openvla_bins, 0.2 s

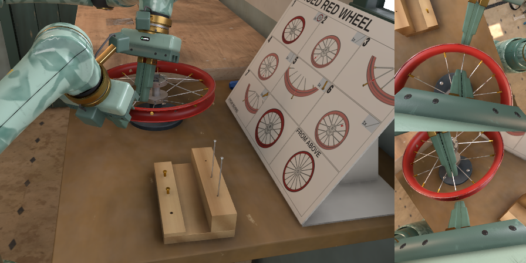R -137 -20 707, 19 37 91, 94 21 -28, 0. L -108 -71 770, -18 97 14, -93 -21 29, 0. Base. Camera 406, 3 -86 -50

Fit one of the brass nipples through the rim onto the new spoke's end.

129 127 129 128 128 128 1 128 128 128 128 128 128 0 128 128 128
